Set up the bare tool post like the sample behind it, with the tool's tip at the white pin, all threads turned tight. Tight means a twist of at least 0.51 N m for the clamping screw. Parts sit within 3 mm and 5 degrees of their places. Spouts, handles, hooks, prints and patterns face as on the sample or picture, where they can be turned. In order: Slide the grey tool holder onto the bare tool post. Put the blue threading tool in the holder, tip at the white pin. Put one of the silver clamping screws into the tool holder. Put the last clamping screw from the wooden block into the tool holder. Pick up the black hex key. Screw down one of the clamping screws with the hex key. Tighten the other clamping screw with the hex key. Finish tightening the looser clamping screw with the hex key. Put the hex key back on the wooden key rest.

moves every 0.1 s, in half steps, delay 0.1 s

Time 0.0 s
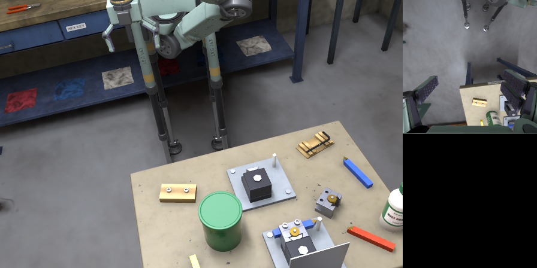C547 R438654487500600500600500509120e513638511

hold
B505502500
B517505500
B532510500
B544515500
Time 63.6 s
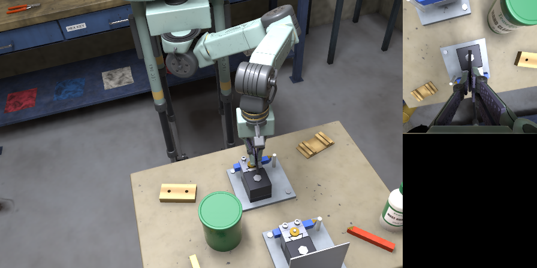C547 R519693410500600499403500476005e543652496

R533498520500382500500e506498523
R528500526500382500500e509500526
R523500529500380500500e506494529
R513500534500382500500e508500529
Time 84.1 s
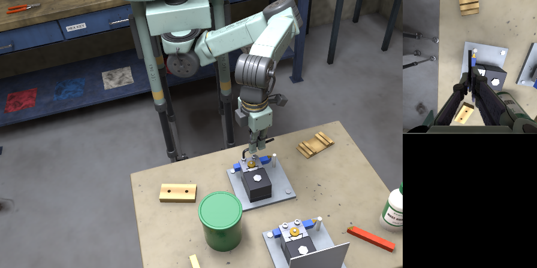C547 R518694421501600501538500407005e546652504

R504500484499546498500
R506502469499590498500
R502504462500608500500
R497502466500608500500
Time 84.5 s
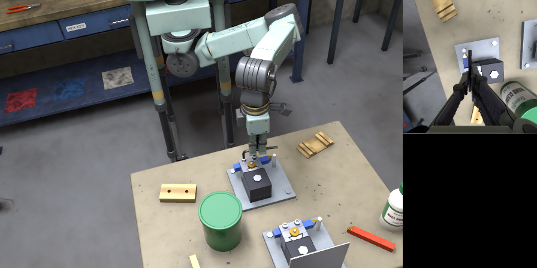C547 R519694416501600500487501401005e546657498

R487502468498610499500
R482502472498610501500
R476502473498610501500e493510473
R473502478498608501500e492502479
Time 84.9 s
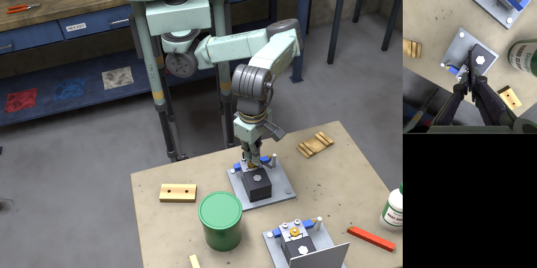C547 R515694410501600500420501440005e545661490

R469502486498610501500
R467502493498608501500e495500489
R466502499499608502500e496498495
R466502505499612502500e498502494
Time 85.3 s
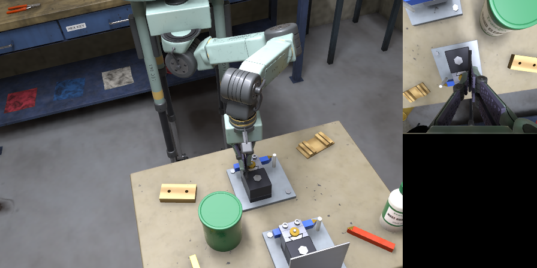C547 R508694409501600499401501517005e544661487

R468502513499608502500e501498502
R472502518499610502500e505506505
R475500523499610502500e507504510
R481500528501612502500e508504512
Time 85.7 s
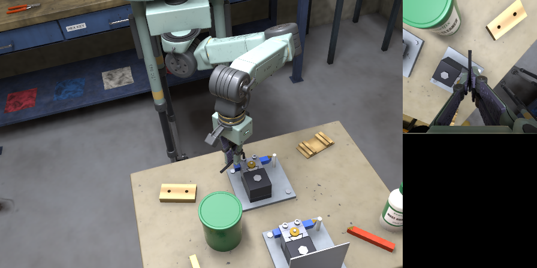C547 R503694412500600499435500576005e544662487

R488502532500612500500e508498521
R493502535501612502500e511502524
R501500535501612502500e508492529
R509500531502610501500e511502524
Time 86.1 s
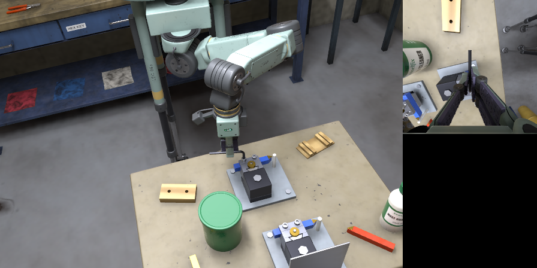C547 R501694419499600500521501598005e546661493

R514502529502610499500e509500526
R520502528500610500500e509502526
R525502524500612500500e508498529
R530500517502612499500e504488530
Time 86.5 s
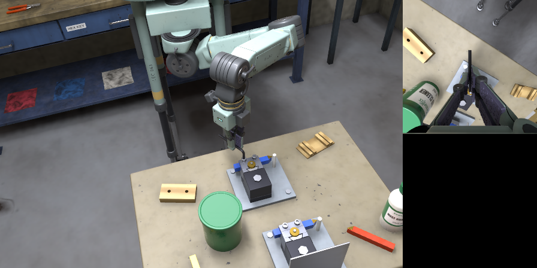C547 R505694425499600501585501553005e549662499

R532500510502610499500e505500517
R533500505502604499500e509522504
R521502500499566498500
R506500500499524498500
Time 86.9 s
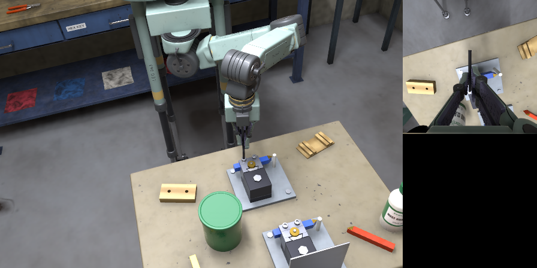C547 R511694426500600502599500488005e550664501

R500500500
hold
hold
R500494500500496500500
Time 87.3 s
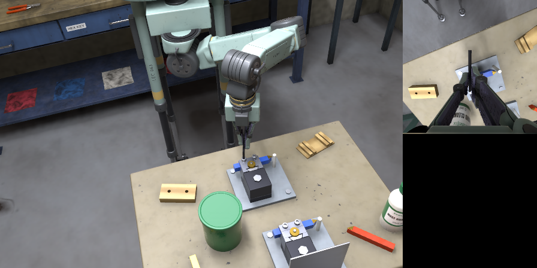C547 R511694426500600502599500487005e550664501

R496486499500486500500
R483488498500446500500
R470494498500406500500
R466498491500386500500e479446508
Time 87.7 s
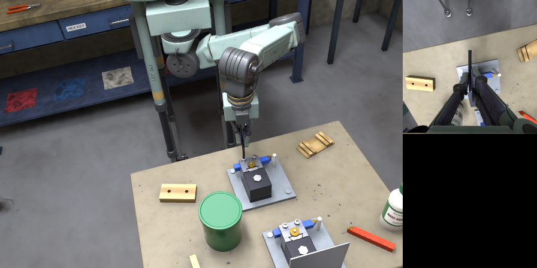C547 R509693426500600502599500513005e549661501

R467498484498380501500
R473500476498380501500e482470488
R477500471498380501500e488496472
R486500464501380502500e491504467
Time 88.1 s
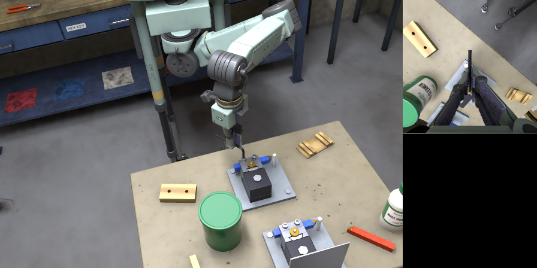C547 R502692423499600501554500584005e545652500

R492500463500380500500e491504467
R501500465500380500500e493504473
R509500464498378501500e492500477
R518500468498382501500e495506483
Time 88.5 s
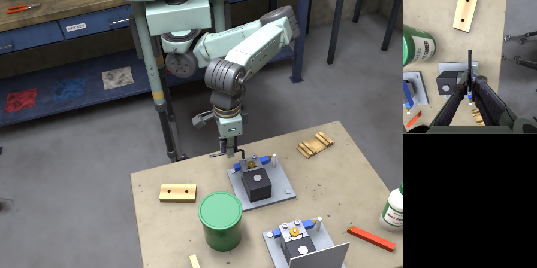C547 R501693415498600500470499595005e543652493

R523500471499382498500e494500487
R529500477500380500500e497504490
R533498485499382498500e500498500
R537500492500380500500e502498506
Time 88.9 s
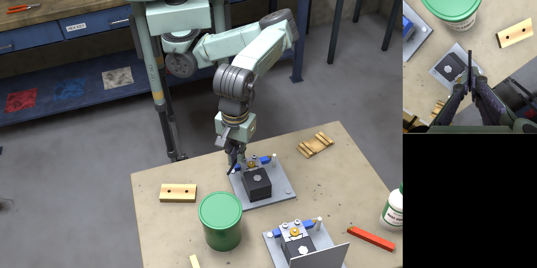C547 R507692409499600499404500529005e542653491

R537500498500380500500e503498512
R536500509500380500500e503494520
R533500516499382498500e508498523
R529498523499382498500e509496526
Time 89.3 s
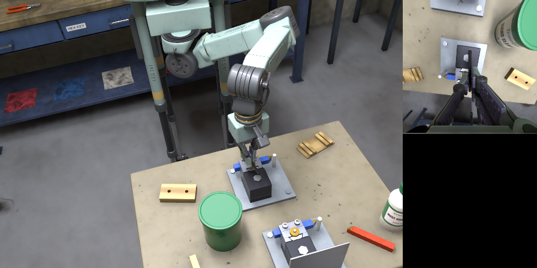C547 R515692410501600499416500446005e543652494

R524500528500378500500e511502526
R517500533500380500500e509496531
R510500537500380500500e510502528
R499498535500382500500e504492530
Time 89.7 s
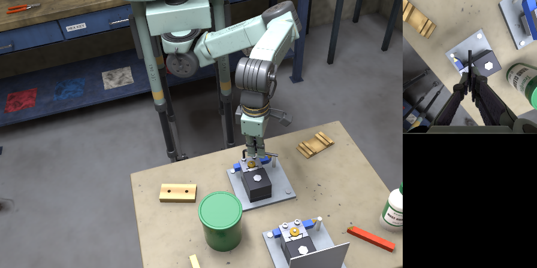C547 R519692416502600499478500403005e544652499

R495500533501388502500e506500523
R496504522502426501500e506504513
R498508509502470499500e503504503
R500508500
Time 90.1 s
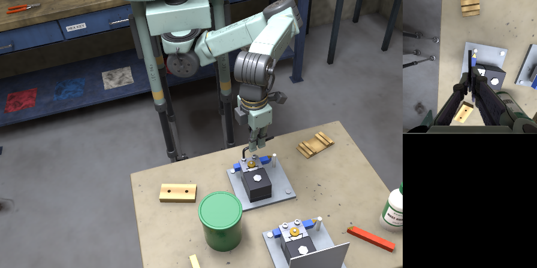C547 R518693421502600501542500409005e546652504

R499504498
R500504500500502500500
R500504500500504500500
R501504498500506500500
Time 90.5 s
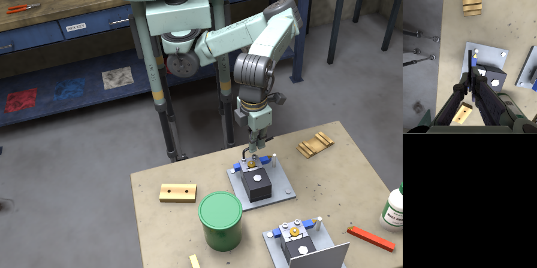C547 R518694421502600501541500409005e546652504

R501502498500508500500
hold
hold
hold
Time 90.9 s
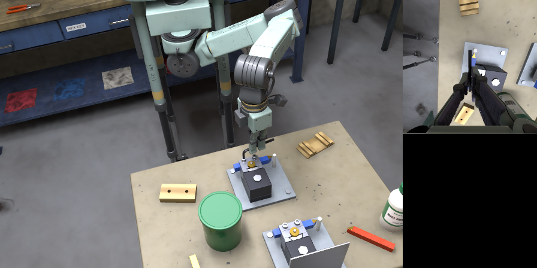C547 R518694421502600501538500407005e546653504

R504500484500544500500
R506502469500590500500
R502504464500608500500
R495502466498608501500
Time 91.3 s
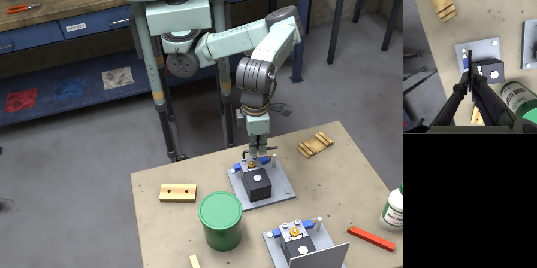C547 R519694416502600501487501401005e547658498

R489502468498608501500
R483502469498610501500e495516468
R477502475498610501500e492502477
R471500479498610501500
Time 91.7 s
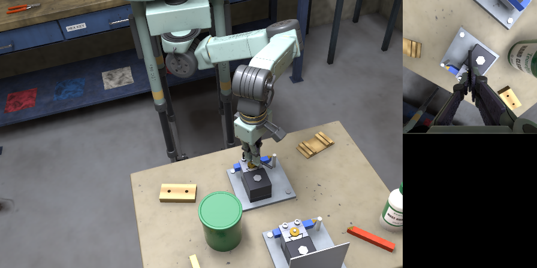C547 R515695410501600500419501441005e545661490

R469500486498608501500e493504483
R467502493498608501500e495500491
R465500499499610502500e500508492
R466500505499612502500e499498498
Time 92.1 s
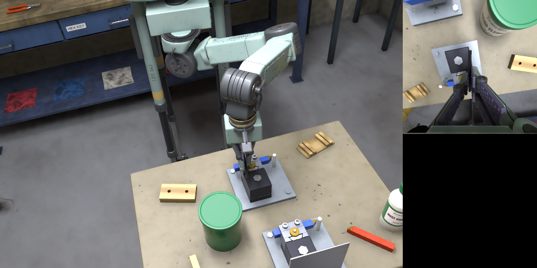C547 R508695409501600499401501516005e544662487

R468502513499610502500e501498502
R472502518499610502500e503506503
R475502523501610502500e505502509
R481500528501612502500e506498515
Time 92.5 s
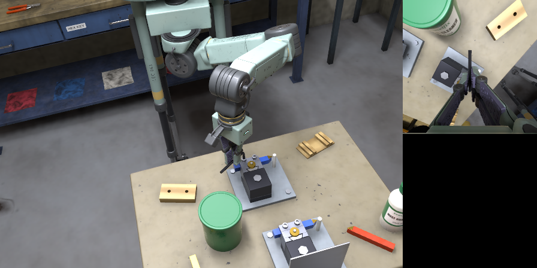C547 R502695412499600499444500583005e544662488

R488500532501610502500e508496523
R493502535501612502500e510502522
R501502533500610500500e511502524
R507500531500608500500e508492529
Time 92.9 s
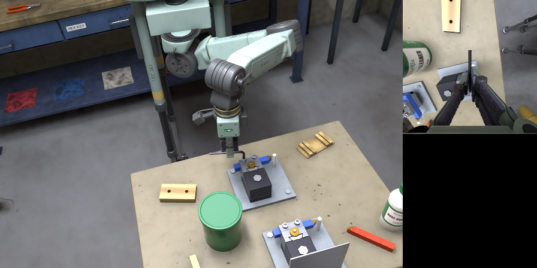C547 R501695419499600500510501600005e546662492

R515500531502612501500e510498528
R520500528502610499500e508496529
R525502524502612499500e510502528
R530502517502610499500e506498523
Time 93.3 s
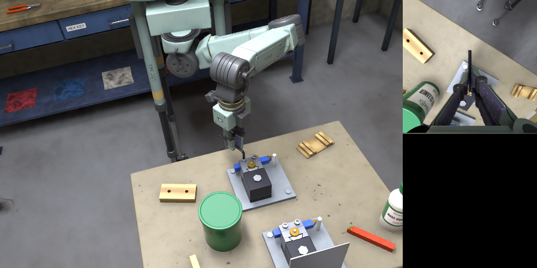C547 R505695425499600501585500553005e549661499

R532500510502610499500e508512512
R530500504500602500500e506506513
R521500500500568500500e501494512
hold
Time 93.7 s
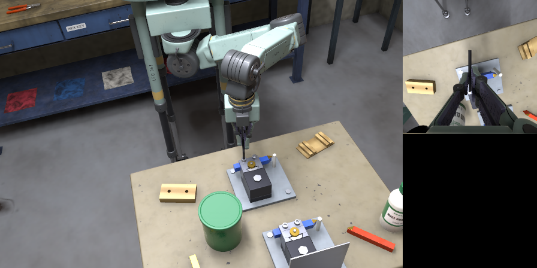C547 R511695426499600502600501491005e550663501

hold
R500500500
hold
R498494501500496500500
R496486499500486500500
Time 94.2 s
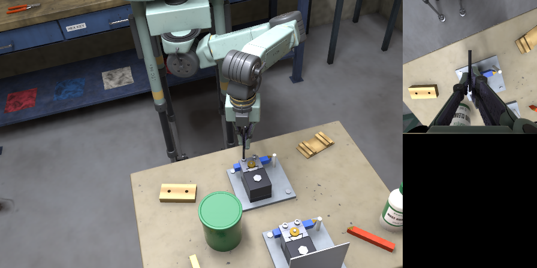C547 R511695427500600502599500487005e550661502

R483488498500446500500
R470494498500406500500
R467498493500386500500e473442507
R469498486500386500500e480462495
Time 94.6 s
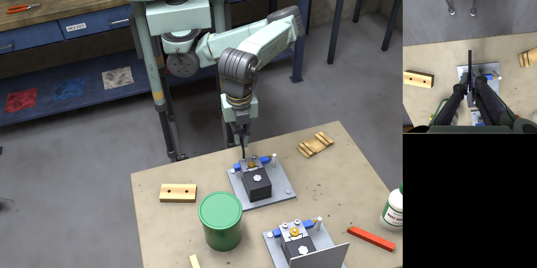C547 R508693426500600502597500524005e548656503

R473498478500386500500e491496475
R477502471498382501500e493504469
R484502465498380501500e491504467
R492498463500380500500e493510467
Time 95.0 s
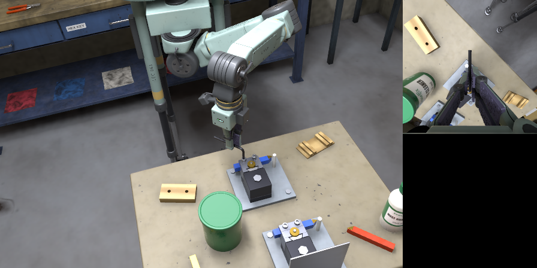C547 R501693421499600501537500593005e544652497

R500500463500378500500e490502472
R509502464500382500500e494504477
R516498469498382501500e495504483
R523500471498382501500e496504487
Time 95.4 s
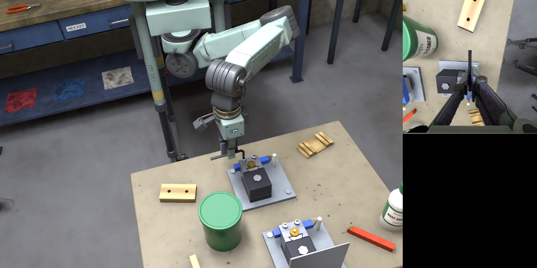C547 R501693414498600500462500593005e542652493

R529500477499382498500e495492495
R533500483499380498500e499500496
R535498490500378500500e502498506
R537500498500380500500e507506509
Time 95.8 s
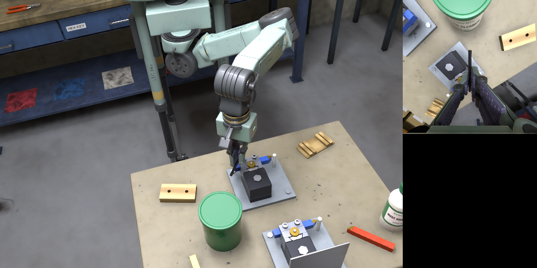C547 R507693409500600498405500531005e541652491

R538500508500380500500e505496517
R535500515500382500500e508500521
R531500523499380498500e507496527
R524500527499380498500e508496529
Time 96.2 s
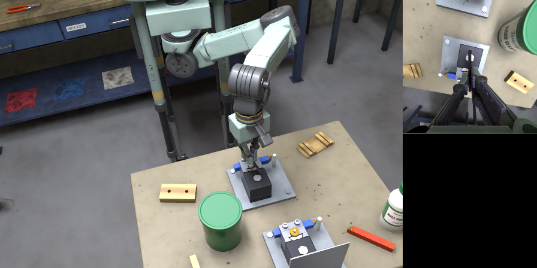C547 R516693410501600499422500438005e543652495

R517500533500382500500e509494531
R512498536501380502500e512504528
R502500537500382500500e506496529
R493502535502384499500e506500523
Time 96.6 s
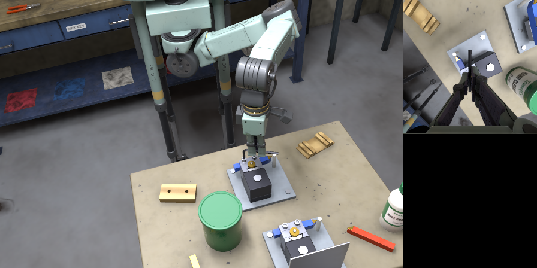C547 R519693417502600499497499400005e545652502

R494502522502424499500e507508510
R498506509501464502500
R500508500501492502500
R499504498
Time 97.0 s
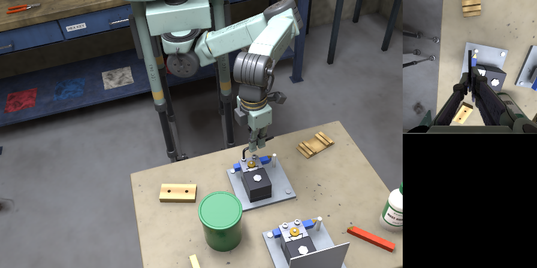C547 R518694421501600501543500409005e546653504

R499504498
R500504500499504498500
R500502500499506498500
R501502498500508500500
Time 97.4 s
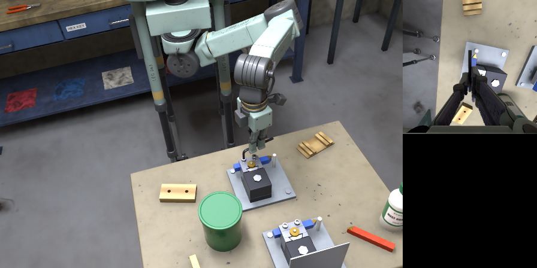C547 R518694421502600501541500409005e546653504

hold
hold
hold
R504502484500544500500
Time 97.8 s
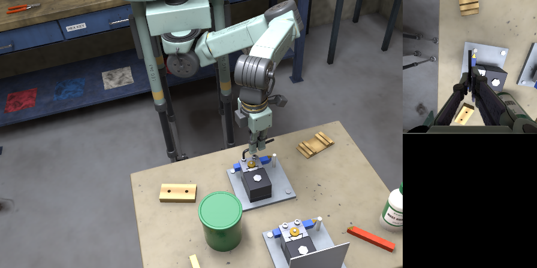C547 R518694421502600501538500407005e547654503

R507502471500588500500
R502502464500606500500
R497502466498604499500
R489502468498606501500
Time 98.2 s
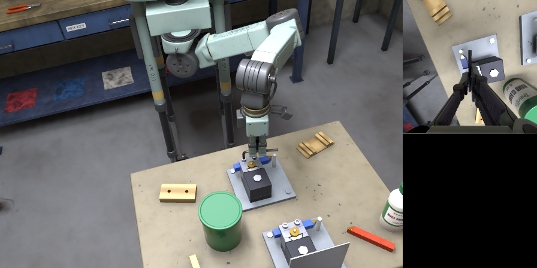C547 R519695416502600501488501401005e547658497

R484502471498606501500e495510474
R479502475498608501500e492502477
R474500480498606501500
R471502485498608501500e493500483
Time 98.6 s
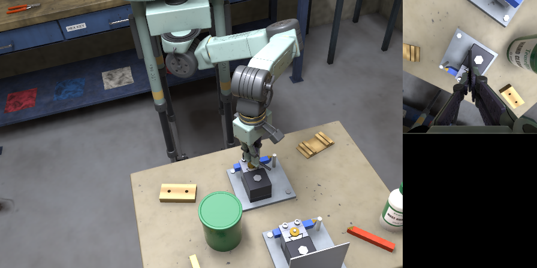C547 R515695410501600499416501446005e545662489

R468500490498606501500e495498489
R466502499498608501500e499508488
R466502503501608502500e497498497
R470502510501606502500e501500502
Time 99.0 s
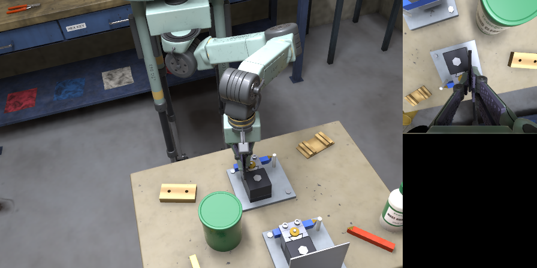C547 R509695408501600498401501512005e544662487

R471500516501608502500e502506501
R477500523501606502500e505500511
R480500526501600502500e508504512
R489500520500564500500
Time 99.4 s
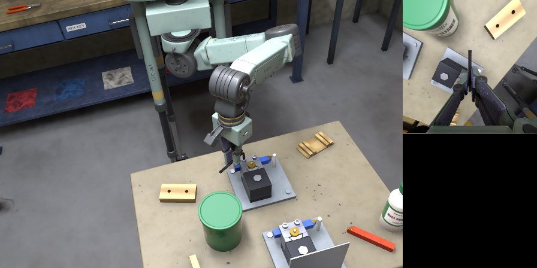C547 R502695413499600499445500584005e545662489

R498500507500524500500
hold
hold
R499492498500496500500
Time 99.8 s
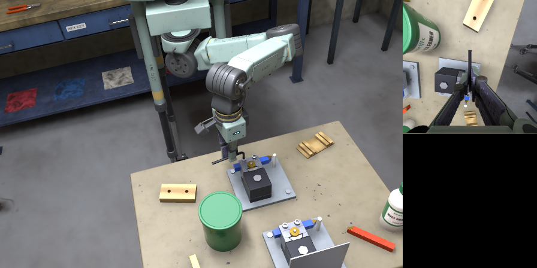C547 R501695414499600499462500593005e545663489

R503486495500486500500
R509488487500450500500
R515496479500414500500
R521498478498398501500
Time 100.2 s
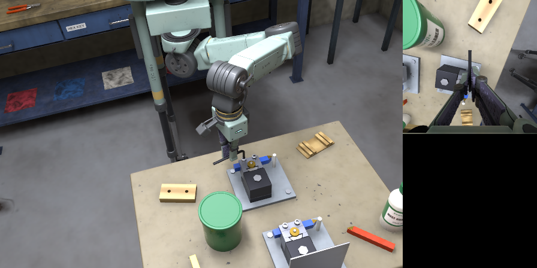C547 R503693412499600499441500580005e544659489

R526498480498394501500
R530498488498394501500
R533500493500394500500
R535500499500392500500e502492514
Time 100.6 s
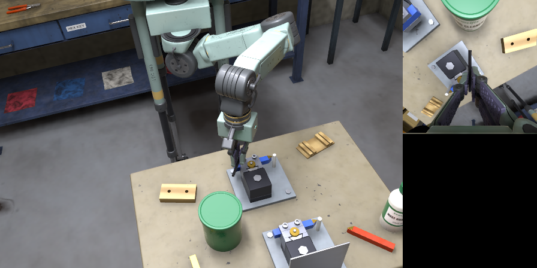C547 R508693409500600498401500516005e542652491

R533500505500394500500e504498515
R530500512500394500500e507502519
R528500519499392498500e508500521
R523500525499392498500e507496527
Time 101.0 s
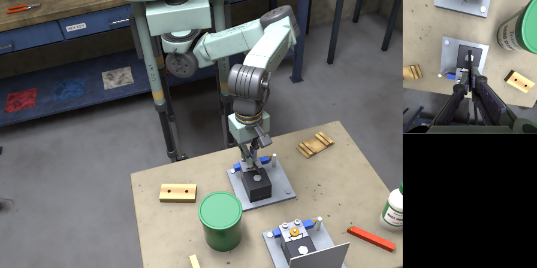C547 R515693410501600498419500442005e543653495

R518500528500392500500e509500525
R512500530501392502500e506492528
R507500533501392502500e507498527
R501498533502394499500e505494526
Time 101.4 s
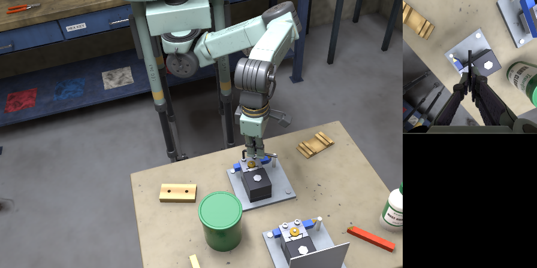C547 R518693415502600499475500403005e544652500

R494500531502398499500e507504519
R493504519500432500500e507508509
R498508509500472500500e507512504
R502506499
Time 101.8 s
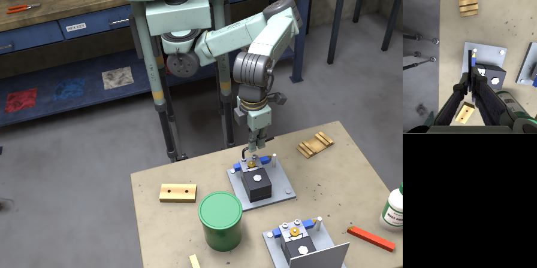C547 R518693421502600500541500409005e546653504

R499504498
R499504498500502500500
R500504500500504500500
R500504500500506500500
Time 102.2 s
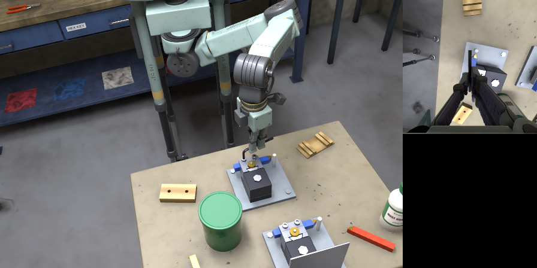C547 R518694421502600501541500409005e547653504

R501502498500508500500
hold
hold
hold
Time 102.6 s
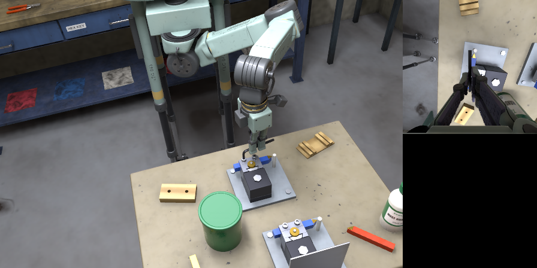C547 R518695421502600501538500407005e547654503

R504502484500548500500
R506502469500596500500
R500504463500614500500
R494502462498614499500
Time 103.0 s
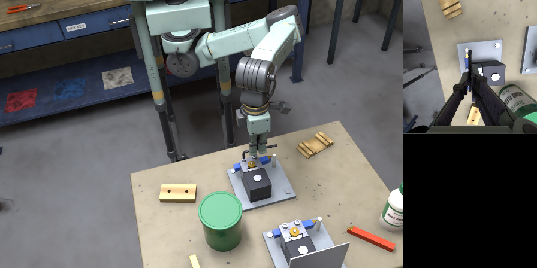C547 R519695417502600501494501400005e547659497

R486502464498618501500e496524464
R479502470498616501500e493508473
R473502476498616501500e494508477
R469500479498618501500e494510477
